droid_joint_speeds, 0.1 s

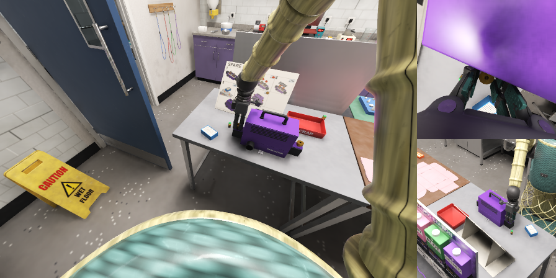R joints 144 -9 13 104 0 -40 111, 717 -39 881, -1 0 -100, -100 10 1, 30. Torso joints 514. Base. Camera 129 14 1362, 68 13 -73, 18 -98 0

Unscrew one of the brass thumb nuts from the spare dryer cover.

[0.00, 0.00, 0.00, 0.00, 0.00, 0.00, 0.00, 0.87, 0.000, 0.000, 0.000, 0.00]
